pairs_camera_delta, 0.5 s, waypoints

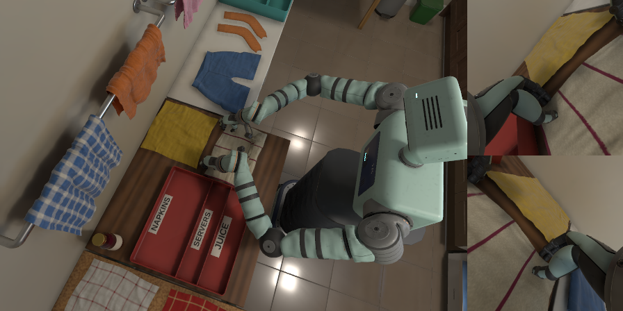R -25 -116 1137, -8 37 93, -94 -32 4, 22, tips 12 22 105, 18 56 106, 4 56 106. L -92 47 1066, -8 37 92, 95 32 -4, 21, tips 13 -22 105, 18 -56 105, 4 -56 105. Base. Camera 1024, 8 -37 -92

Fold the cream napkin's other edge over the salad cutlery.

R: position x=+5 y=+3 z=+3 rotation rx=+0.0 ry=+0.1 rz=+0.0 grip=-18 thumb thumb_x=+0 thumb_y=+9 thumb_z=+0 index index_x=+0 index_y=-11 index_z=-1 middle middle_x=+0 middle_y=-11 middle_z=+0 | L: position x=+5 y=+3 z=+2 rotation rx=+0.0 ry=-0.1 rz=+0.0 grip=-16 thumb thumb_x=+0 thumb_y=-8 thumb_z=+0 index index_x=+0 index_y=+9 index_z=+0 middle middle_x=+0 middle_y=+9 middle_z=+0 | base forward=+0 left=+0 turn_left=+0.0
